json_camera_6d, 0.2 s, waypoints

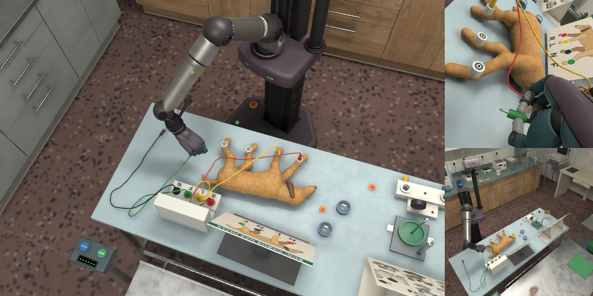R -101 10 1659, 5 49 87, 81 49 -32, 0, tips 18 36 106, 19 57 108, 7 45 63, -10 42 56, -22 42 51. Camera 1547, -7 -47 -88
{"arm": {"position": [-0.101, 0.010, 1.659], "rotation": [0.584, -0.722, 0.371, 0.810, 0.489, -0.324], "gripper": 0.000, "thumb": [0.018, 0.036, 0.106], "index": [0.019, 0.057, 0.108], "middle": [0.007, 0.045, 0.063], "ring": [-0.010, 0.042, 0.056], "little": [-0.022, 0.042, 0.051]}}

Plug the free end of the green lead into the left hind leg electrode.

{"arm": {"position": [-0.091, 0.002, 1.644], "rotation": [0.548, -0.628, 0.552, 0.834, 0.455, -0.311], "gripper": 0.000, "thumb": [0.020, 0.054, 0.095], "index": [0.022, 0.040, 0.096], "middle": [0.007, 0.045, 0.063], "ring": [-0.010, 0.042, 0.056], "little": [-0.021, 0.041, 0.051]}}
